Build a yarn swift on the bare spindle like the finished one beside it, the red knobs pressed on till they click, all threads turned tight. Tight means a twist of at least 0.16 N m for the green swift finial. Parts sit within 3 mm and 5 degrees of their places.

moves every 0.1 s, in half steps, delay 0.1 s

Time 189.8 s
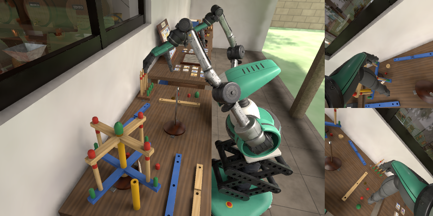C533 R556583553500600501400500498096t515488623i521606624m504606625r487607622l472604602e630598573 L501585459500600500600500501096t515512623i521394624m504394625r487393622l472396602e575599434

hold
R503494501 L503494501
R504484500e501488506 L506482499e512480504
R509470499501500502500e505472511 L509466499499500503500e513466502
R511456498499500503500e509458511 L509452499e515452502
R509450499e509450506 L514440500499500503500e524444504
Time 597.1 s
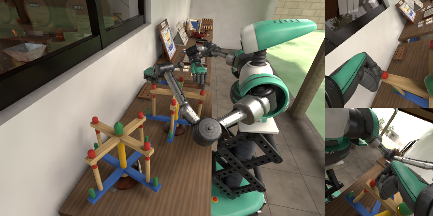C533 R561617478512594468511467406000t521544580i518548625m506543574r490540566l478538560e587598588 L494617489491594532548533418000t521456580i518452625m506456574r490460566l478461560e548618390

R500518500 L500520500
Ri499499500
R496516500i500498499
hold
Ri500499500
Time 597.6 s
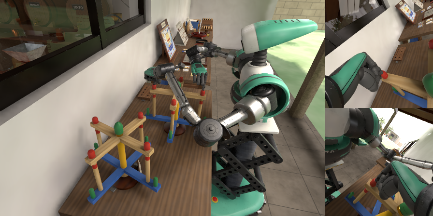C533 R561617478512594468511467406000t521544580i517547624m506543574r490540566l478538560e587599588 L495618489490594533547533419000t521456580i517453624m506456574r490460566l478461560e549619390

R497508499 L497510499
R500494500500500500500e501492502 L497498499499500498500
R500480500e503482501 L498482501500500500500
R500462500 L500462500i499497501
R502440499 L504438500i499497501
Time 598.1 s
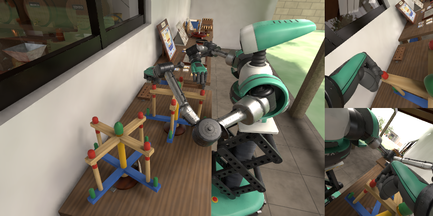C533 R561613478512594468511467406000t521544580i517547624m506543574r490540566l478538560e587596588 L494614489490594533547533419000t521456580i517454624m506456574r490460566l478461560e548617390

R503428501 L504428500i500498501
R501418502 L500418500
R498418501499500498500e492464486 L498418501
R500428500e494464487 L500428500e486462516
R500444500 L502444499
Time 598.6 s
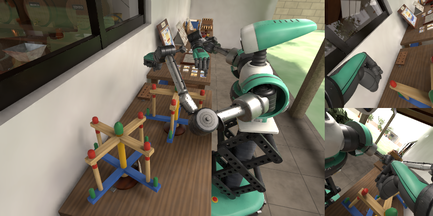C533 R561594478512594468511466406000t521544580i517547624m506543574r490540566l478538560e585588585 L495595489491594533547533418000t521456580i517452625m506456574r490460566l478461560e544608396

R502462499 L502460499
R502484499
hold
hold
hold
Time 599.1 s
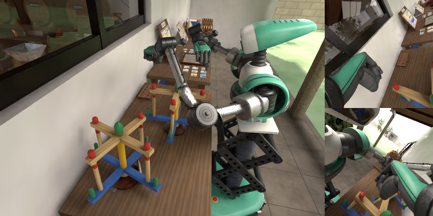C533 R561589478512594468511466406000t521544580i517547624m506543574r490540566l478538560e584586584 L495590489490594533548533418000t521456580i517452625m506456574r490460566l478461560e543605397

hold
Ri500501500
Rt500500508i499509503m500500504r500500501
Rt498493528i497528505m499504521r500498513l500499505
Rt495469543i501547503m498527543r498510539l500501526
Rt494447534i502545499m498552545r496546554l496525546
Rt496451516i504530497m499552529r496564541l493559539 L500498500
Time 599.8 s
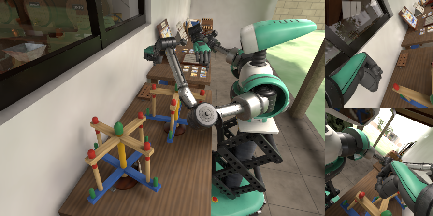C533 R561590478512594468511466406023t518529616i516580629m505555608r490541593l479536576e585586584 L495590489490594533548533418000t521456580i517452625m506456574r490460566l478461560e543605397

Rt499473502i502518496m500535509r499557516l493560518
Rt500490499i503512497m500517500r501524501l499540497
Rt500496499m500510499r501511498l501516493
Rl501509495
Rm500503500r500504499l500506497 Lt500499502i499497501m500500501
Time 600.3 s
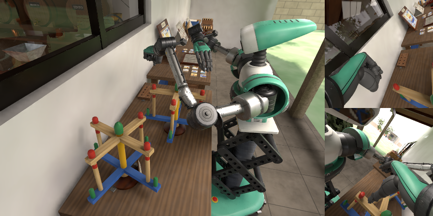C533 R561589478512594468511466406096t515489623i521605624m504605625r487604622l473599605e585586584 L495590489490594533548533418000t521456580i517452625m506456574r490460566l478461560e543605397

Rl499504498 Lt499501516i499485504m500499510r500501505l500500501
Lt497518538i500464504m499487534r500500524l501502514
Lt495546541i502454500m498457547r498474550l499490538
Lt496551527i504457496m498443539r497446550l495457546
Lt497538508i502474495m499449518r497436530l493439530
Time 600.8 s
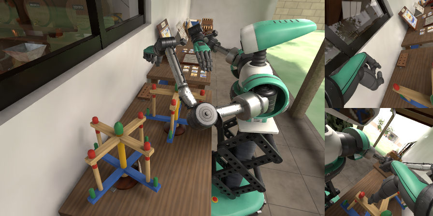C533 R561589478512594468511466406096t515488623i521605624m504607625r487607621l472604602e585586584 L495590489490594533548533418044t517482623i518414629m504433617r489451605l477461587e543605397

Lt499519498i503487497m500474503r500455507l496445505
Lt499508498i502493498m500490499r501482499
Lt500504499r501493498l500488494
Lr500497499
hold
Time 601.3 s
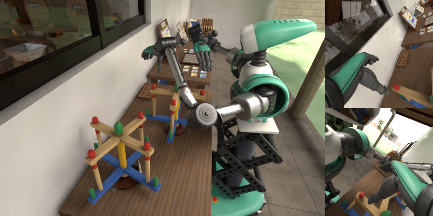C533 R561590478512594468511466406096t515488623i521605624m504607625r487607621l472604602e585586584 L495590489490594533547533418096t515512623i521395624m504394625r488394622l472396602e543605397

hold
hold
hold
hold
hold
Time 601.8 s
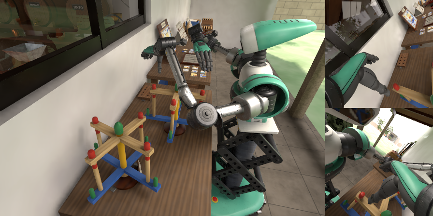C533 R561590478512594468511466406096t515488623i521605624m504607625r487607621l472604602e585586584 L495590489490594533548533418096t515512623i521395624m504394625r488393622l472395602e543605397

hold
hold
hold
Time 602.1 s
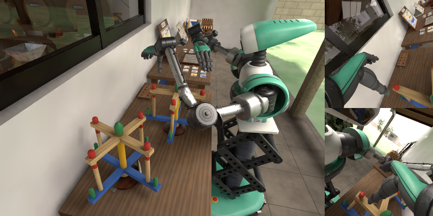C533 R561590478512594468511466406096t515488623i521605624m504607625r487607621l472604602e585586584 L495590489490594533548533418096t515512623i521395624m504394625r488393622l472395602e543605397

hold
hold
hold
hold
hold
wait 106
done
